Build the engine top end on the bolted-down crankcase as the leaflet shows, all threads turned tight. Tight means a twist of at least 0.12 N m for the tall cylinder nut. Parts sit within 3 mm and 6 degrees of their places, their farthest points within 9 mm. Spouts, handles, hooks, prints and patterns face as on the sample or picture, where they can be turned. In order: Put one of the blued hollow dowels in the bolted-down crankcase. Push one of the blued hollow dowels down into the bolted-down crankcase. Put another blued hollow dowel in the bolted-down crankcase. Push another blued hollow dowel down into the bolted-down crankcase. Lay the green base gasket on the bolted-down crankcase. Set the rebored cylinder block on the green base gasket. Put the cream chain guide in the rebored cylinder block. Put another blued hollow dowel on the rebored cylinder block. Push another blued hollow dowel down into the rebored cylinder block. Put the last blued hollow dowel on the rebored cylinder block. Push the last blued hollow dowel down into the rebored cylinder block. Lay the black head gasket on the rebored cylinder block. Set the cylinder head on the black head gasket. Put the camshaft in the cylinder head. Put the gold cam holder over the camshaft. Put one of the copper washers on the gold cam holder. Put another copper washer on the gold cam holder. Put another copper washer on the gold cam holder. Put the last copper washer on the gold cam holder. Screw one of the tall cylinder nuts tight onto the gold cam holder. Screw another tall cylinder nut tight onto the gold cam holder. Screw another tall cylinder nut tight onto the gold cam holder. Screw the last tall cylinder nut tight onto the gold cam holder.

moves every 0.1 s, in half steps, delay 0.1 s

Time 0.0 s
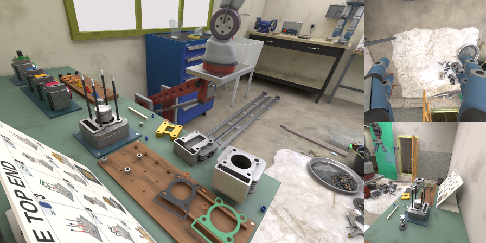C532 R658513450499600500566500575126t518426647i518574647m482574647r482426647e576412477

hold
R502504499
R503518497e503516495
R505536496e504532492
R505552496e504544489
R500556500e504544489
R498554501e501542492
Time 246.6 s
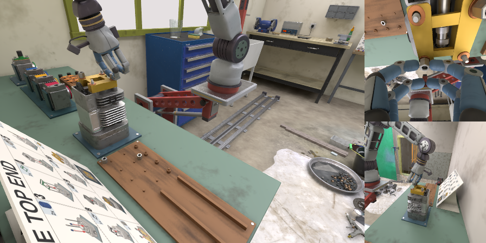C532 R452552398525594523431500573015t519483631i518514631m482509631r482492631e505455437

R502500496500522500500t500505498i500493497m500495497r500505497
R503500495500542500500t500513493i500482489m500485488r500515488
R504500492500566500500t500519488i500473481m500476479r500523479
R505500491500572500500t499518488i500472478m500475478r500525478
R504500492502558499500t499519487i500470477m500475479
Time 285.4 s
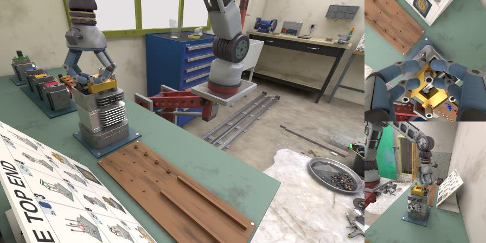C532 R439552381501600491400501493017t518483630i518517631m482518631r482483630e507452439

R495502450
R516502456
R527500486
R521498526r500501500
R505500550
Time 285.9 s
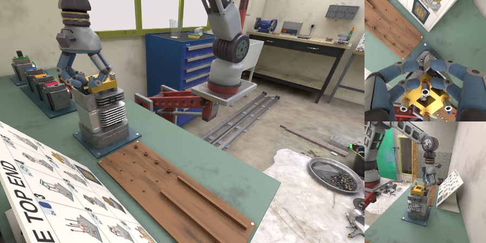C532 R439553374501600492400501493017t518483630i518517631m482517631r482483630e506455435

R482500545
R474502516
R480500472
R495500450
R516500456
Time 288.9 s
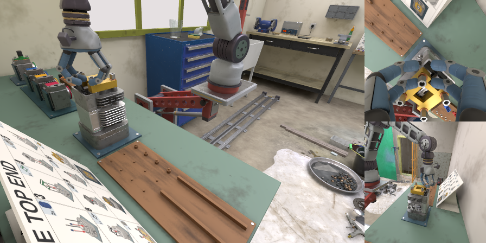C532 R437553378502600492400501493017t518483630i518517631m482517631r482481631e505455436

R521500526
R506500549
R498500545
hold
hold
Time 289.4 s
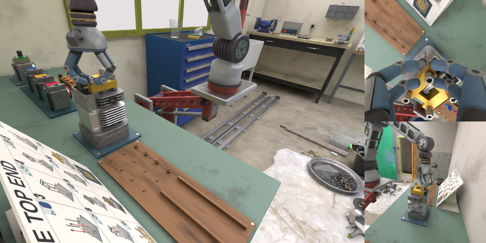C532 R440553381501600491400501493017t518483630i518517631m482519631r482483631e508452439

hold
R484500500
R472500494
R476500470
R495500450
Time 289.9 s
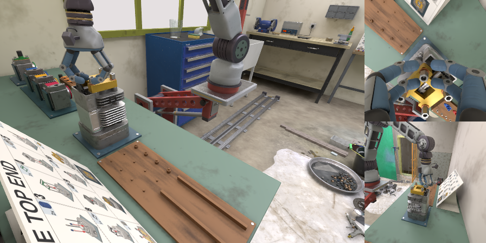C532 R437553380501600492400501493017t518483630i518517631m482517631r482483631e506453439

R516502456
R527500486
R521498526
R505500550
R484502544
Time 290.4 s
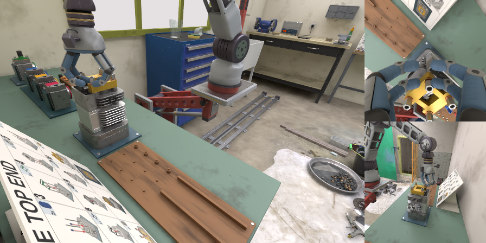C532 R440553376501600492400501493017t518483630i518517631m482518631r482483631e507454436

R474502516
R480500472
R495500450
R516500456
R526500484
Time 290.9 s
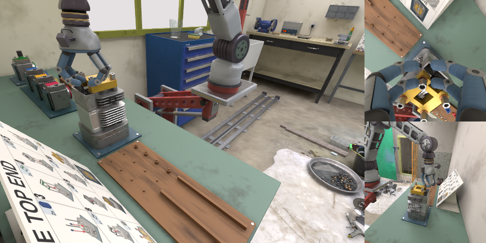C532 R437553375501600492400501493017t518483630i518517631m482517631r482481631e505455436

R521500526
R505500550
R482500545
R474502516
R480502472
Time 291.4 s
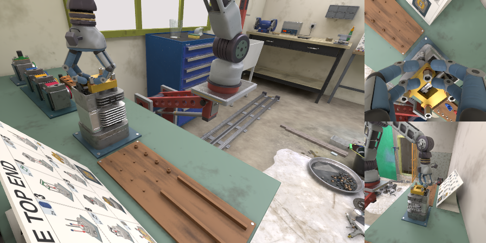C532 R438553381501600491400501493017t518483630i518517631m482518631r482483631e507453439

R495500450
R516500456
R526500484
R521500526
R505500550
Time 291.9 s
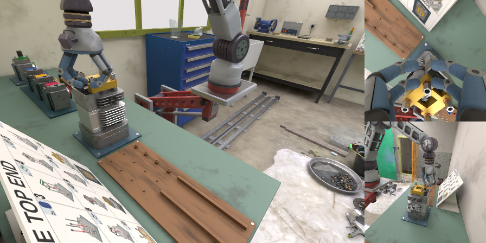C532 R440553375501600492400501493017t518483630i518517631m482517631r482483631e506455435

R484500544
R473502514
R479500474
R495500450
R516500456
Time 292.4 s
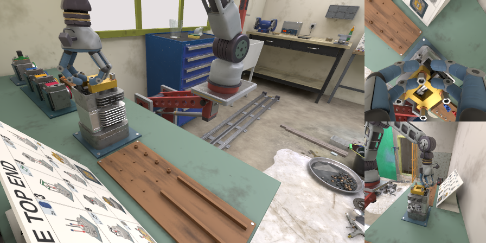C532 R437553378502600492400501493017t518483630i518517631m482517631r482480632e505454438

R526500484
R520500528
R505500550
R484500544
R476502515
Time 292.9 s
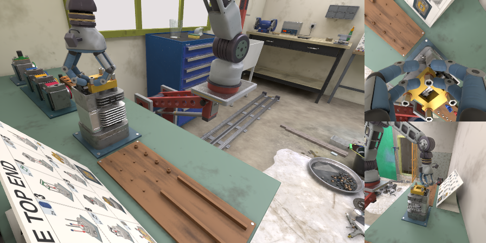C532 R440553380501600492400501493017t518483630i518517631m482519631r482483631e507453438

R480502472
R495500450
R516500456
R526500484
R521500526
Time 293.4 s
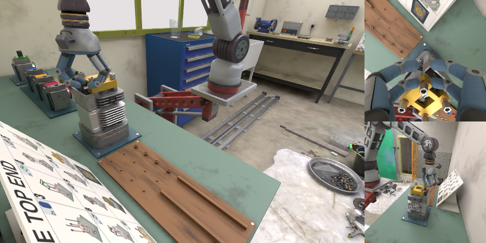C532 R438553374501600492400501493017t518483630i518517631m482517631r482483631e505456435

R505500550
R484500544
R474502516
R479500474
R494500451t500498500i500502500m500501500r500498500
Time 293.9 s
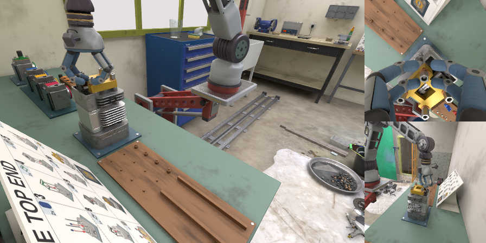C532 R437553380501600491400501493017t518483630i518517631m482517631r482483631e506453439

R509504457
R513506487503500500500
R508502529511500501500
R502498547523496502500
R497496544532482505500
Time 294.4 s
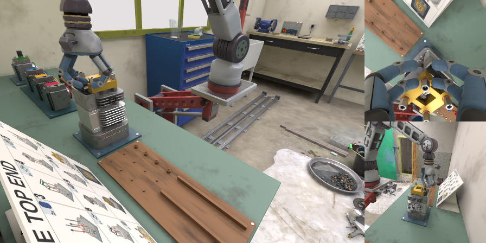C532 R438554376501600495400501493021t518481631i518519631m482518631r482481631e505455435

R496494527536460507500
R493496516536430509500
R489494514530406512500
R486498509518400509500
R485498507505412503500
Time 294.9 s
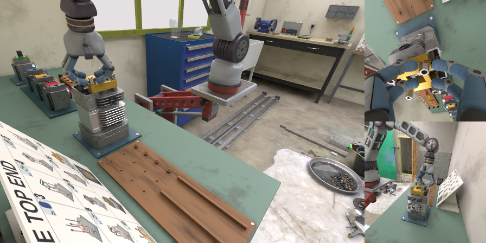C532 R436553385487597520418501443021t518481631i518519631m482518631r482481631e508456432

R490500503500446500500
hold
hold
hold
R500500500504512505500t500503500i500498500m500498500r500502500
R501498502506520508500t500506500i500495500m500495500r500505500
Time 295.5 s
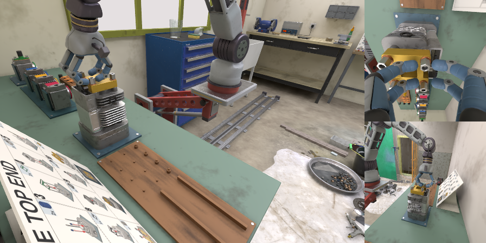C532 R434553385481597516440501420021t518481631i518519631m482518631r482481631e510453434

R503498500505518506500m500495500r500505500
Rt500504500i500495500m500495500r500505500
R500500500t500498500i500495500m500495500r500505500
R500500500500502500500i500500499m500495500r500505500
R501502502500510500500m500495500r500505500
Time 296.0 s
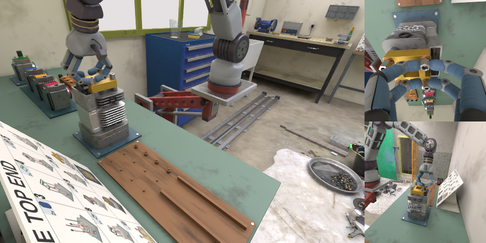C532 R434552386479596521432501427012t518486631i518514631m482512631r482487631e510454433

R503502503500524500500m500495500r500505500
R505500503500548500500m500495500r500505500
R508500507500570500500t500504498i500495498m500495497r500505497
R509500505500584500500t500513493i500483491m500485489r500515489
R512500506500592500500t500519488i500474482m500476479r500524479
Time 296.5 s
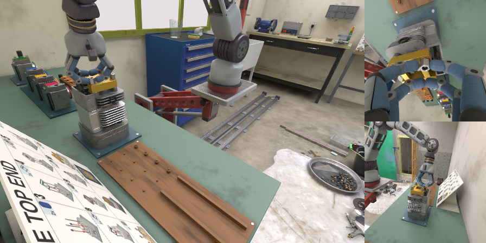C532 R435552386484596525417501444015t518484631i518515630m482507631r482493631e508456431

R513500503500594500500t500520487i500472479m500474478r500526478
R514500501500596500500t500520486i500471478m500474478
R513500500500596500500
R514500499500594500500
R512500496500590500500
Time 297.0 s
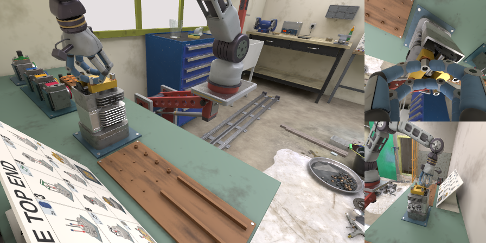C532 R439552387509595529404500528010t517487631i518513630m482505629r482495629e501462428

R511500494499582498500t501518487i500474482m500476481r500524482
R509500495499564498500t501519485i500471479m500474478r500526479
R506500495500542500500
R503500497500522500500
hold
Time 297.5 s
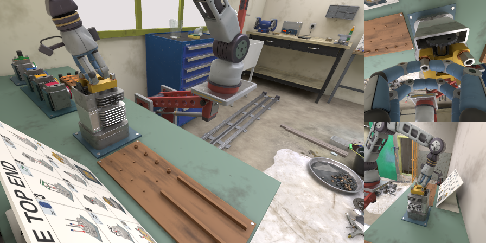C532 R442552386523595519435500576009t517488631i518513630m482505629r482495629e498464430

hold
R503500497500508500500
R503502497500520500500
R505502493500540500500
R505502491499556498500
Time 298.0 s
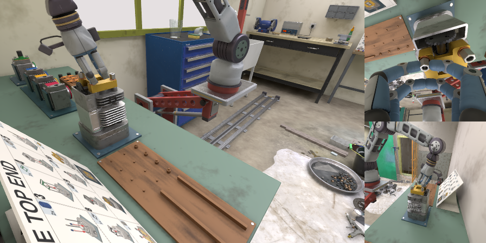C532 R442552385525595517445500584010t517487631i518513630m482505629r482495629e498464431

R504502489499566498500
R503502487500566500500t502520484i499471479
R500502490500552500500
R497502493500534500500i499471478
R490500498498518501500
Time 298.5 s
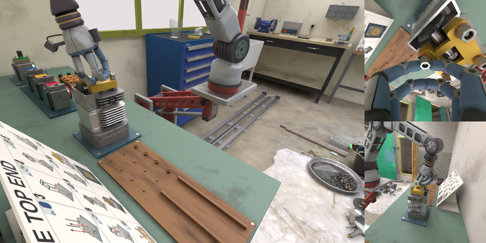C532 R444552383530595503491499600008t518489631i518513630m482505629r482495629e498462434

hold
hold
R487500500500500497500t499514490i500478485m500479485r500520485
R487500500499500493500t500505497i500491496m500492496r500508496
Rt500499500i500499500m500499500r500501500
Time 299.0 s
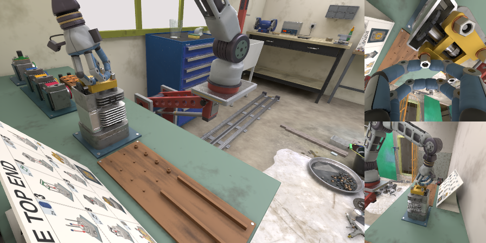C532 R445552382531595501499500600008t519489631i518512630m482505629r482495629e497462434

Ri500501500m500501500r500499500
Rt500499499
Rt500500499i500501499m500500499r500500499
Rt500498499i500502499m500502499r500498499
R496500501500498500500t500494499i500506499m500508500r500492500
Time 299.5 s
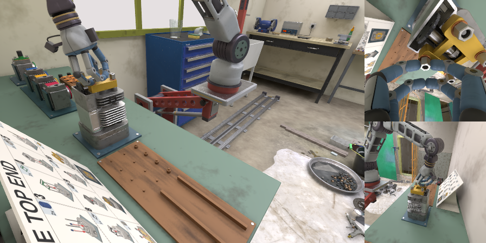C532 R444552382534594500499500600013t519486631i518515631m482507630r482493630e496464434

Rt500492499i500508499m500511500r500489500
Rt500495500i500506500m500510501r500490501
Rt500499500i500502501
Rt500502501i500498501
Rt500502500
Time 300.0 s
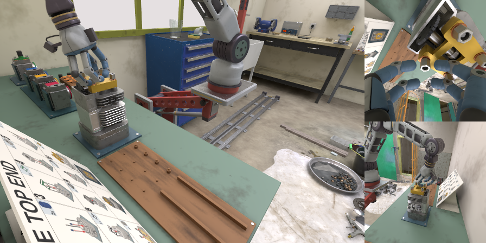C532 R443552382534594501499500600027t519479631i518522630m482518630r482482630e495464434

hold
hold
R500500500501492504500t500501500m500499500
R501502502499482508500i500499500m500500501
R501502504498458507500m500500501
R498500510500436503500i500499500m500501500
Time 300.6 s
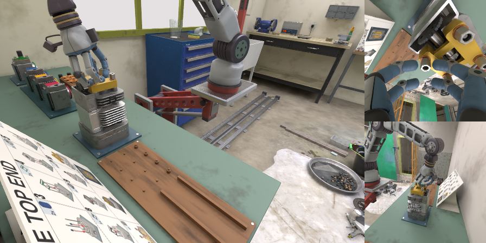C532 R443552383531595503490500600022t519481631i518519631m482518631r482481630e496463434

R496500511501422502500
R496500511500422500500m500500499
R496500508500440500500
R497500503502460499500t500502500i500498500m500498500r500501500
R497498503503482497500t500505500i500495500m500495500r500504500
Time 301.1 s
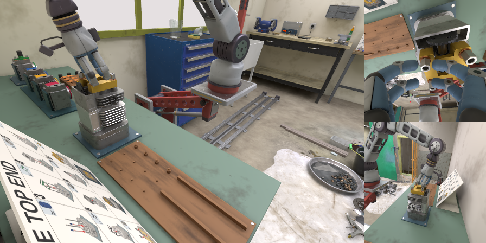C532 R442553385524595519437500578021t519481631i518519631m482518630r482481630e498464430

R498500501505494493500i500495500
Rt500504500i500495500m500495500r500504500
R500500500503500497500t500503500i500495500m500495500r500504500
Rt500498500i500500499m500495500r500504500
Ri500500499m500495500r500504500
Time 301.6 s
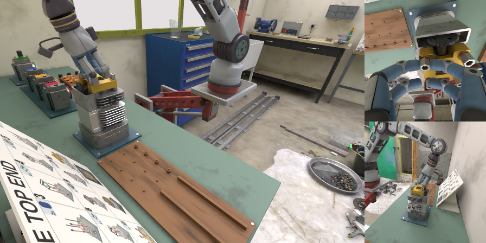C532 R442552386525594523433500574012t519486631i518514631m482512631r482486630e497466429

Rm500495500r500504500
R502502499500502500500m500495500r500504500
R502500499500510500500m500496500r500504500
R500500497500520500500m500497500r500505500
R502500496500538500500r500505500
